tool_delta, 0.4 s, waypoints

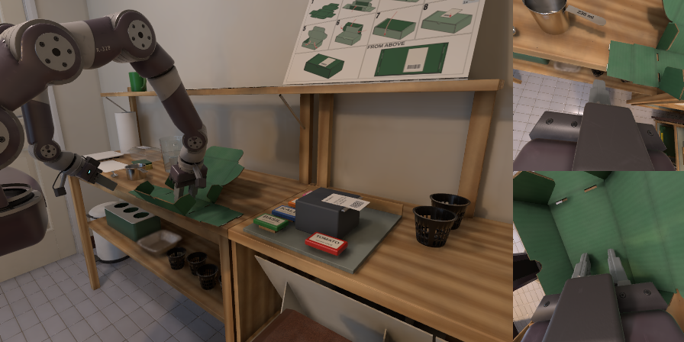R -228 314 836, -28 91 32, 75 0 66, 35. L -497 298 934, 46 68 57, 78 0 -63, 0. Base. Camera 1134, -1 27 96, 100 3 0

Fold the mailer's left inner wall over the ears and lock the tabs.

R496499510500499501501 L497504506500500500501 B500500500
